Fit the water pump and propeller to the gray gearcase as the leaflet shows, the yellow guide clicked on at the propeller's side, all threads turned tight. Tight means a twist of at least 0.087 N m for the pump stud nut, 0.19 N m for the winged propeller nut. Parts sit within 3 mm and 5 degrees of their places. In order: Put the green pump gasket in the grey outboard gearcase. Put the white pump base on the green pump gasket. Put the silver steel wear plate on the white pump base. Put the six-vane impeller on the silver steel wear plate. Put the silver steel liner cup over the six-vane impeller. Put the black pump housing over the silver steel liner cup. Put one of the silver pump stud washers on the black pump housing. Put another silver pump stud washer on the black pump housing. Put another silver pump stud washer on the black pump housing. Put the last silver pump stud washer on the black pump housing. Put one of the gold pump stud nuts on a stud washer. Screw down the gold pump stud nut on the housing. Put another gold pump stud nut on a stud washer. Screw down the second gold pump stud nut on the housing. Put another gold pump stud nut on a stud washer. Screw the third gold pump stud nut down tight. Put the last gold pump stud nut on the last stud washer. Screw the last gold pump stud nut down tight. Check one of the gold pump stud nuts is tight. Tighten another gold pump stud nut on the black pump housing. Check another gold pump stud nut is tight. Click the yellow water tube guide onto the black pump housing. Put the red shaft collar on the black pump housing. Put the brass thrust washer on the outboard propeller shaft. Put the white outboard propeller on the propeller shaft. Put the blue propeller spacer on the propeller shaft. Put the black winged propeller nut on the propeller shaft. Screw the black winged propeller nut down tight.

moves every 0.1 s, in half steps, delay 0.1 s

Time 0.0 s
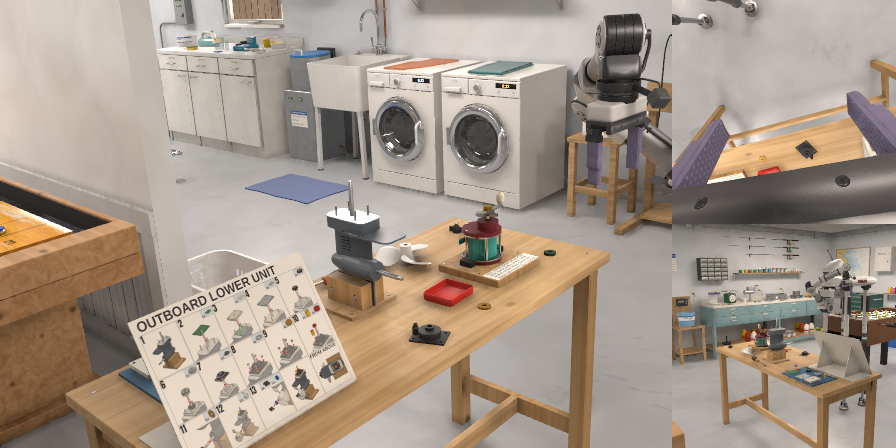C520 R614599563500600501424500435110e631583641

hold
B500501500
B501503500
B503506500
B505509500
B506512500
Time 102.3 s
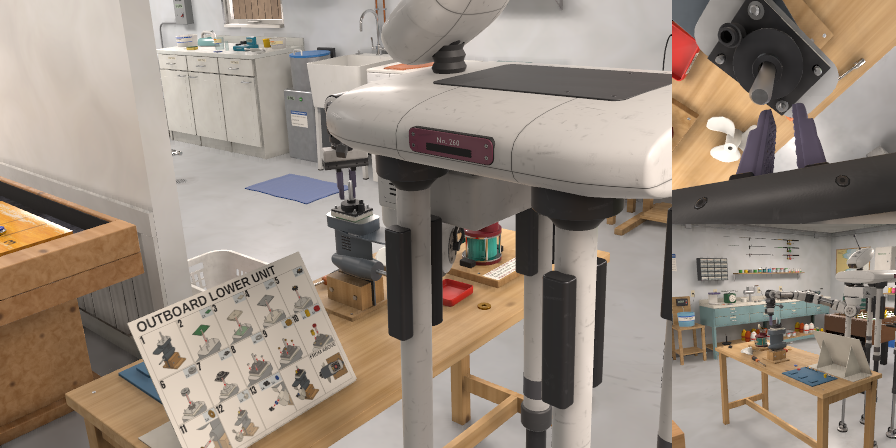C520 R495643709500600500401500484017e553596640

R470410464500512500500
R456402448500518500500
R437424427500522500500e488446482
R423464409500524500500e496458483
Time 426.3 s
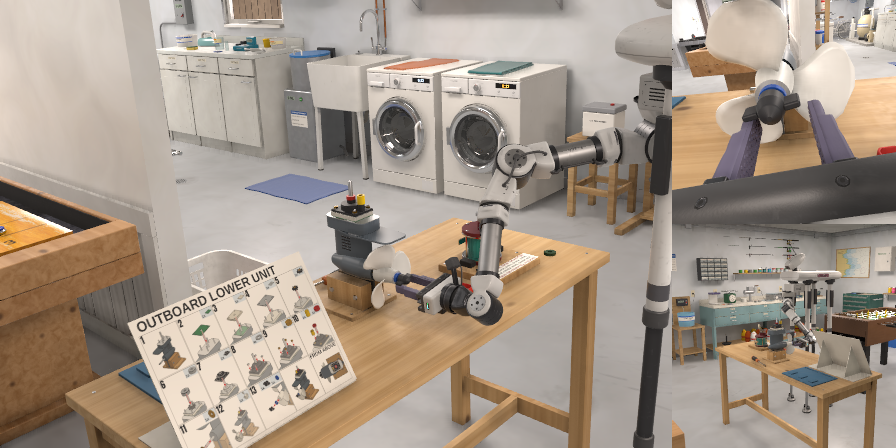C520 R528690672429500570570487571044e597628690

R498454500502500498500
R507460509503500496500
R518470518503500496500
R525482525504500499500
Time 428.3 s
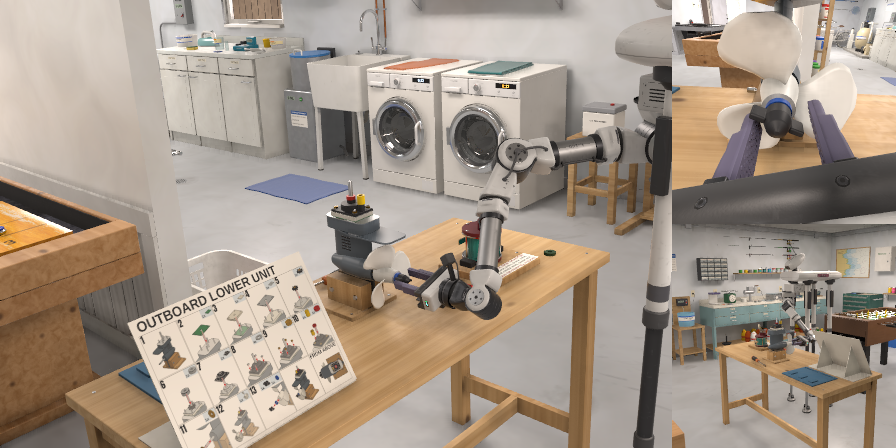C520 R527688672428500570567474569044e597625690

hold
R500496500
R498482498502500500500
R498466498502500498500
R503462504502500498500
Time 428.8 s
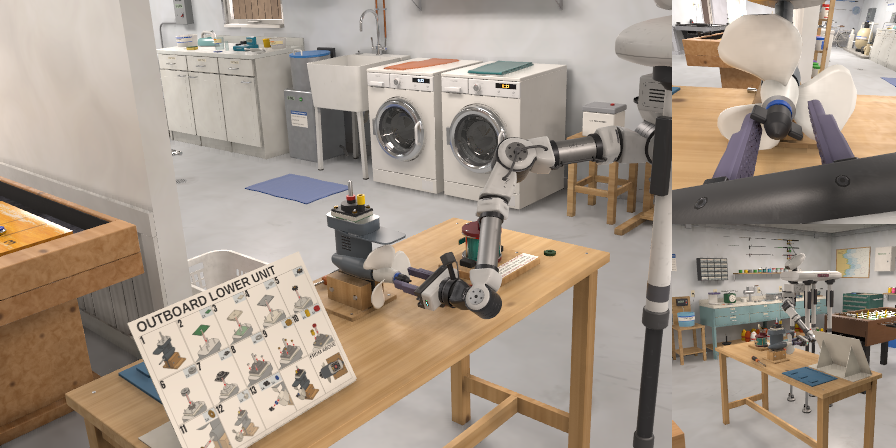C520 R527686672428500570567474569044e597624690

R514468516503500496500
R523478525
R527488528504502499500
R527504528504502499500
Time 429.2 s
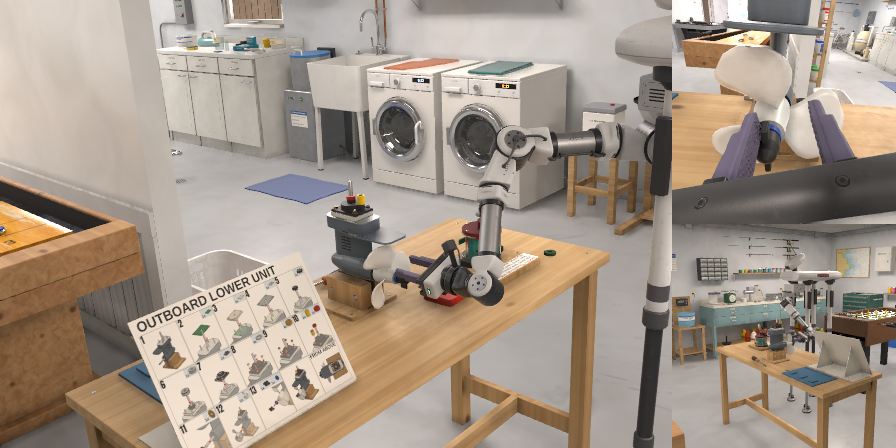C520 R529680674428500569566471569044e597617694

R523522523504500497500
R516534518503500496500
R511540511503500496500
R505542505503502496500
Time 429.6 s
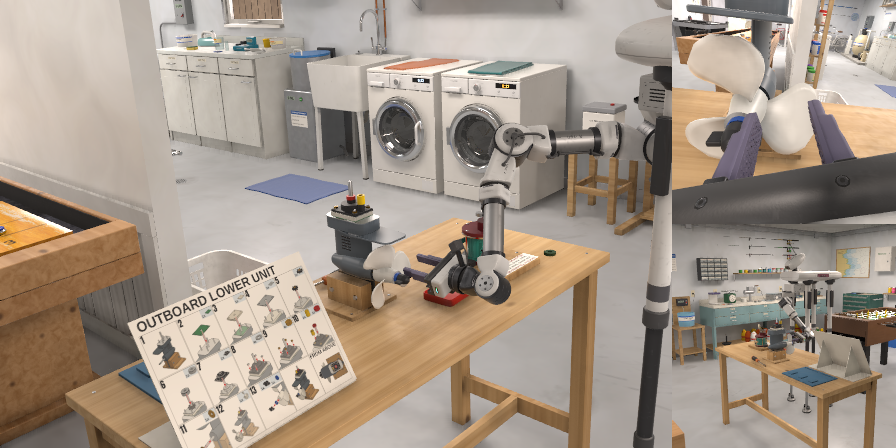C520 R534683679428499570566468568044e597618697

R498540498503500496500e499528478
R488532486503500496500
R477522477503500496500
R471510472503500496500
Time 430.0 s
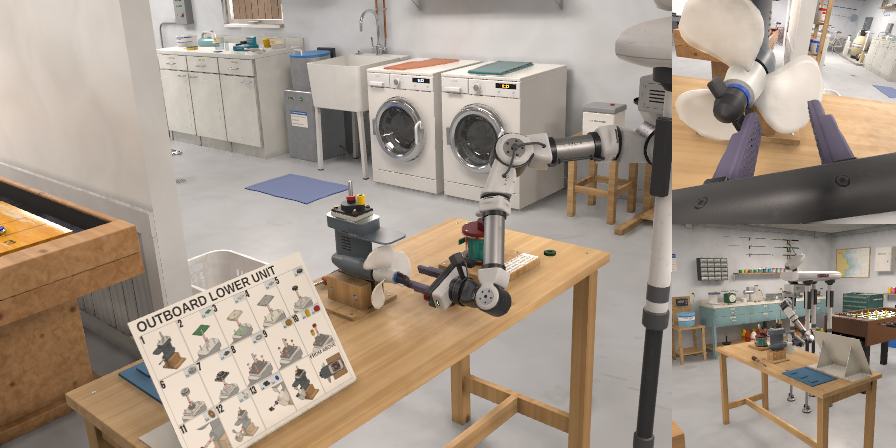C520 R533690679429499570566466567044e597623694

R471498472503500496500
R477480475503498496500
R482468482503498496500
R486460486503500496500
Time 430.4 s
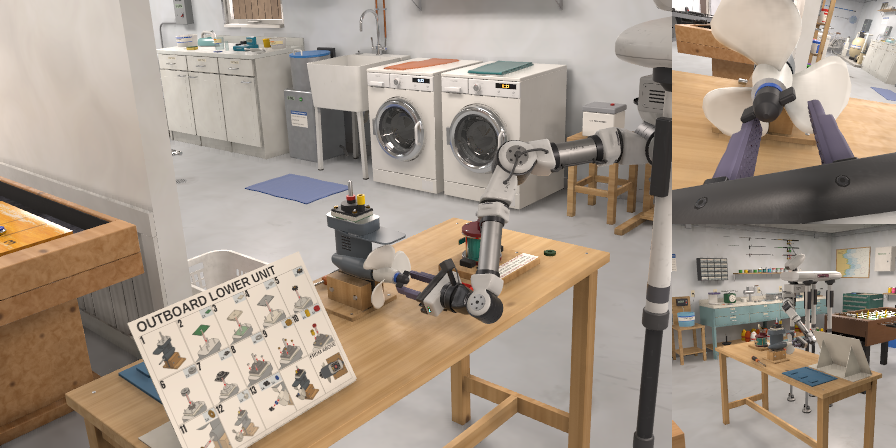C520 R528690673429500570565463566044e597625689

R489456489502500498500
R500458500504500499500
R512464514
R521474523502500498500
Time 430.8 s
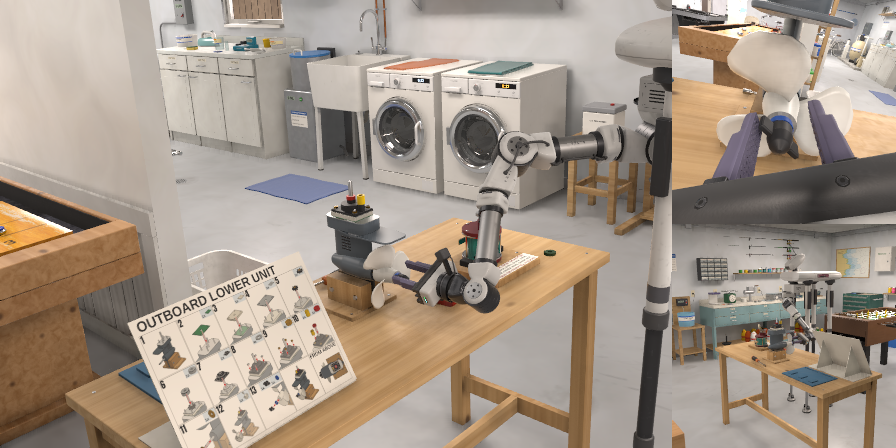C520 R526682671429500570564460565044e597619689

R525484527502500498500
R527500528504500497500
R525516525
R519530521503502496500
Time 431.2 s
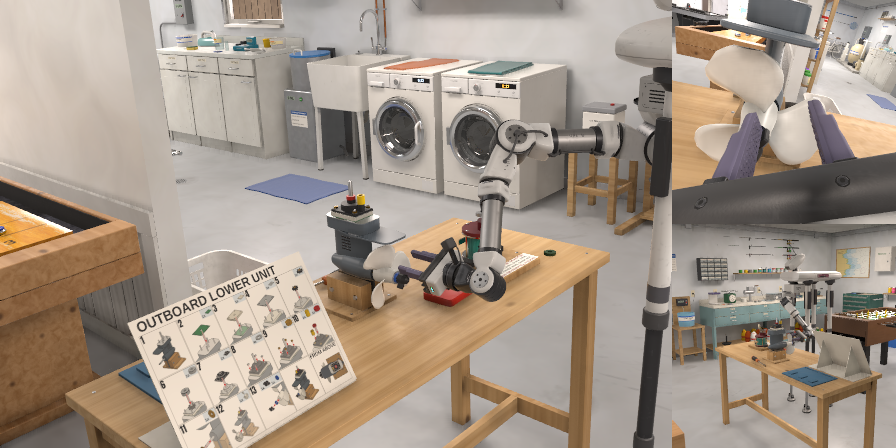C520 R532679677428500570563457565044e597615695

R514536516503502496500
R509540509504500497500
R502540502504500497500
R491536489503500496500
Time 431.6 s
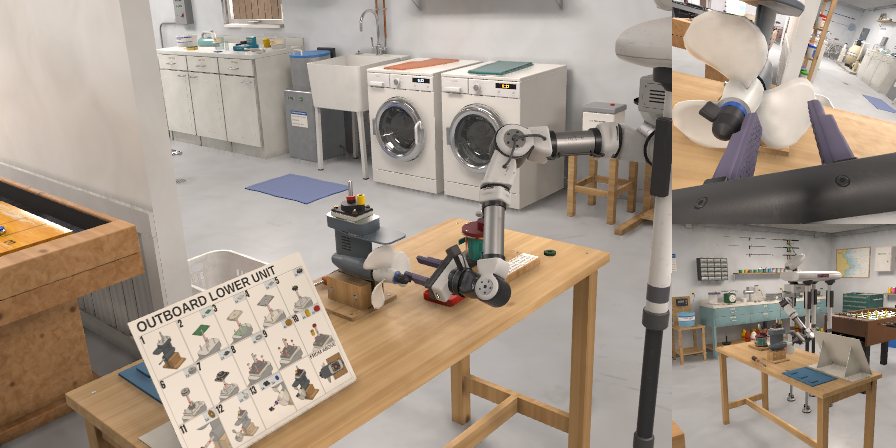C520 R534685680429499570563455563044e597618695

R481526479503500496500
R473516472
R472504470503500496500
R473486474503500496500
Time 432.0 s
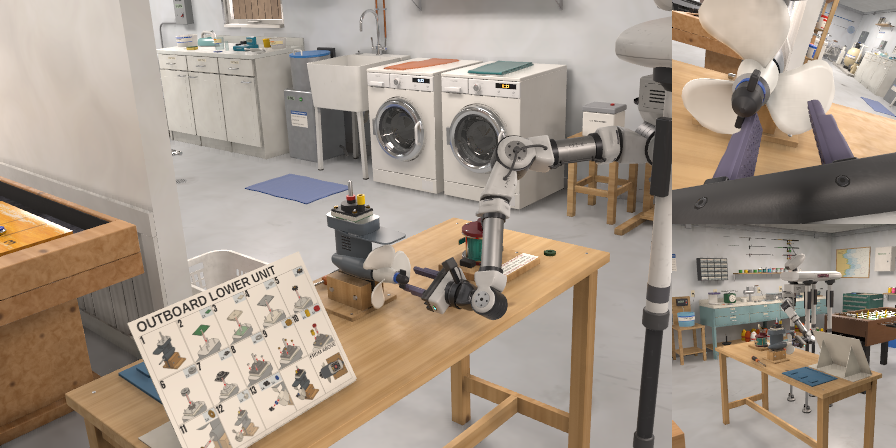C520 R531691677429499570562452562043e597624691

R479474479507498493500
R486478486528498471500
R491490491553500447500
R495502495567500434500
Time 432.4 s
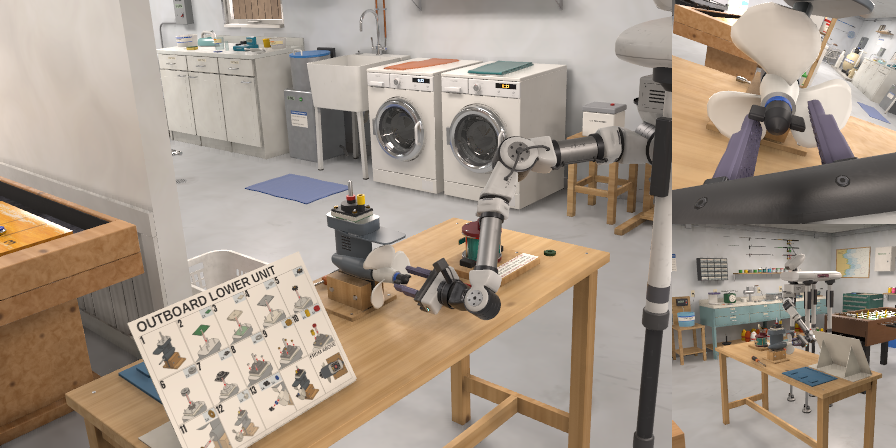C520 R526687672429500570557442558044e597622687

R496504497570500431500
R498504500570500431500e501496490
R500502500563500434500e500500502
R500502500542500457500
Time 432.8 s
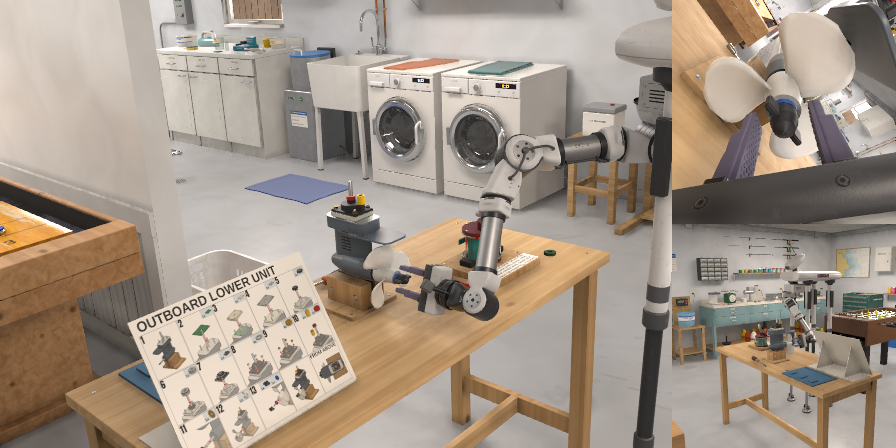C520 R526688671429499570519403518044e598620682

R500502500
hold
hold
R500500500500500500460
